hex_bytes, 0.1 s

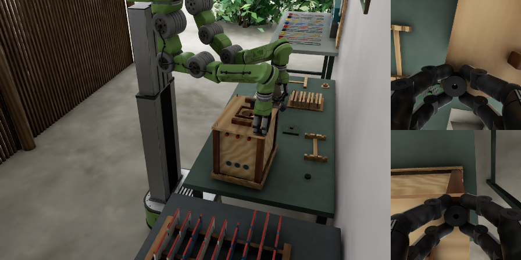R 246 775 1202, 0 100 0, -41 0 -91, 7, tips 18 -11 147, 18 12 147, -18 11 147, -18 -11 147. L 365 775 1478, 0 100 0, -98 0 20, 6, tips 18 11 147, 18 -11 147, -18 -11 147, -18 12 147. Base. Camera 1085, -2 54 84, 100 4 0

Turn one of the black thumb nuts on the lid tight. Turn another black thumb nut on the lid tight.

80080080080C7F57E1F6C8017CB8018008367F88007EB8008008168007F68018008058027E9FFC8007ED8018007BD7FF8008158018007E8801800800800
